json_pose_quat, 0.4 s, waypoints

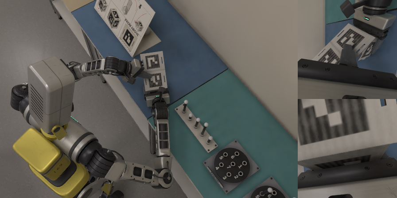R 527 -107 866, 61 66 -43, 74 -68 0, 92. L 502 -89 997, 53 -53 -66, -58 34 -74, 0. Camera -45 -550 2265, 32 27 -91, 62 -79 -2
{"right": {"position": [0.527, -0.107, 0.866], "rotation": [0.212, -0.775, -0.341, -0.488], "gripper": 0.092}, "left": {"position": [0.502, -0.089, 0.997], "rotation": [0.124, -0.420, 0.808, -0.395], "gripper": 0.000}}

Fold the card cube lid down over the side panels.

{"right": {"position": [0.527, -0.107, 0.864], "rotation": [0.212, -0.776, -0.343, -0.486], "gripper": 0.091}, "left": {"position": [0.509, -0.082, 0.968], "rotation": [0.111, -0.435, 0.808, -0.382]}}
